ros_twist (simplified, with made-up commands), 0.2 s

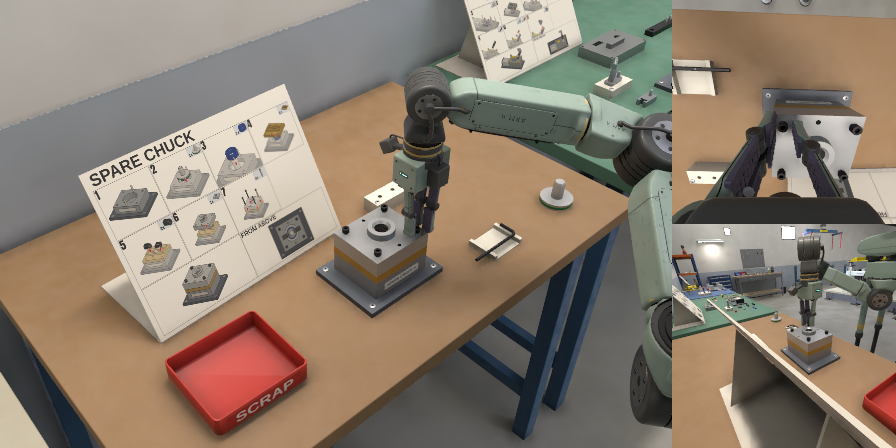R 708 5 118, 0 0 -100, -3 100 0, 21. Base. Camera 81 730 880, 59 -51 -63, -66 -75 -1

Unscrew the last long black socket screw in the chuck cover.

twist: {linear: {x: 0.000, y: 0.000, z: 0.000}, angular: {x: 0.00, y: 0.00, z: -2.23}}
gripper: {position: 0.021}
cmd_vel: {linear: {x: 0.000, y: 0.000}, angular: {z: 0.00}}
